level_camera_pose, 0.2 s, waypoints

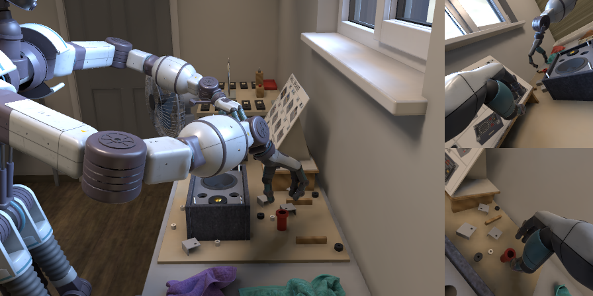R 167 607 1144, 0 100 -1, 94 0 33, 55, tips 22 20 153, 34 96 155, 9 96 154. L 48 551 1538, 30 88 -36, -57 47 68, 23, tips 22 -37 153, 33 -80 155, 9 -80 155. Base. Camera 1588, -1 37 93, 100 3 0
R542652536500600499594500533055t500500500i500500500m500500500 L512638634530588464443547568023t500500500i500500500m500500500 B500500500

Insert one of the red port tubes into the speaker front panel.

R542656536500600499594500533056
